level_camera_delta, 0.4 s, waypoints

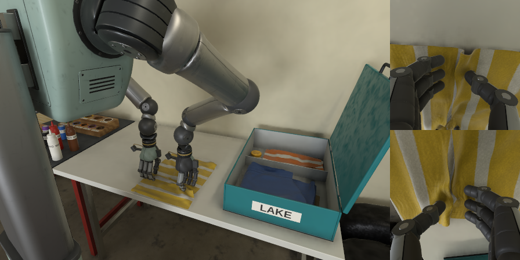R -43 619 827, 2 100 2, 45 -2 89, 28, tips 0 -24 145, 23 22 147, 0 22 146, -23 22 147. L -202 620 909, 0 100 -2, 43 2 90, 29, tips 0 24 145, 23 -24 146, 0 -23 147, -23 -23 147. Base. Camera 648, 0 41 91, 100 1 0

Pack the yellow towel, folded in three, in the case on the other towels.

R498513497501500501496t500501500i500499500m500498501r500499500 L499513499500502500493t500494499i500503500m500504500r500503500 B500500500
